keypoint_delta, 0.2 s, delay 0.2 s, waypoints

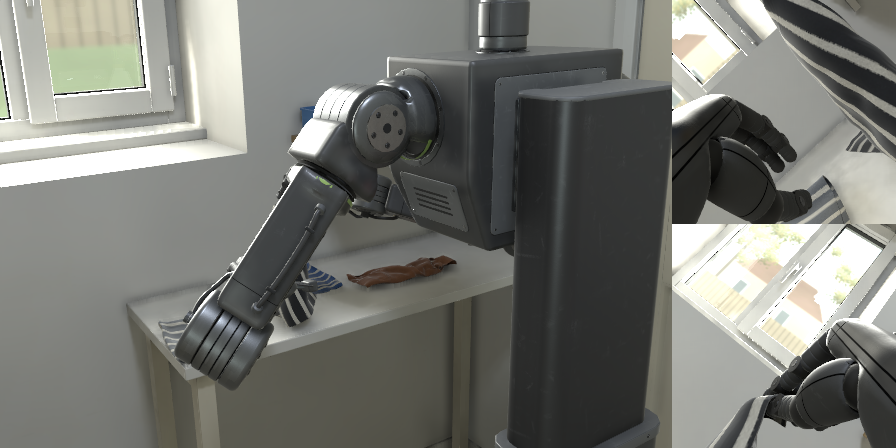R -116 348 1380, -65 59 48, -47 -81 35, 0, tips 10 35 105, 17 40 105, 2 40 106, -10 38 102, -23 40 92. L -168 497 1253, -20 81 56, 27 59 -76, 24, tips 12 -21 104, 17 -57 105, 3 -57 105, -11 -57 102, -23 -59 92. Base. Camera 1420, -1 29 96, 100 3 0

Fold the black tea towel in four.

R498500500t505523489i498487494m502492496r500500500l500501500 L499501499500499500500499500t500500500i500500500m500500500r500500500l500500500 B499499500
